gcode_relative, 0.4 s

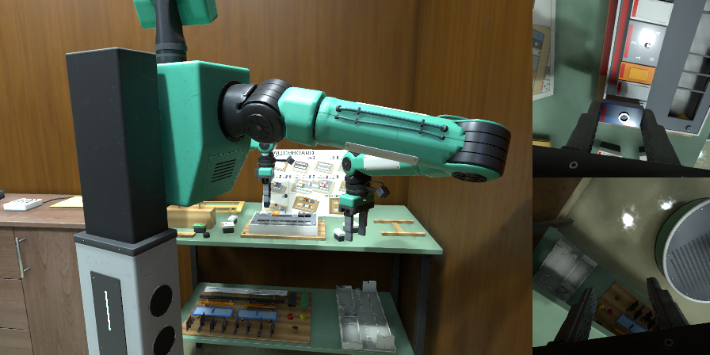R 374 -370 89, -1 1 -100, -94 33 1, 56. L 569 23 112, 0 1 -100, -94 -34 0, 44. Base. Camera -627 -611 459, 87 46 -20, 47 -88 -2

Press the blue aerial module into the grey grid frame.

T1 G91 G1 X0.1 Y-0.4 Z-0.2
T2 G91 G1 X26.3 Y-97.0 Z-0.9 A0.0 B0.0 C0.0 S27.9
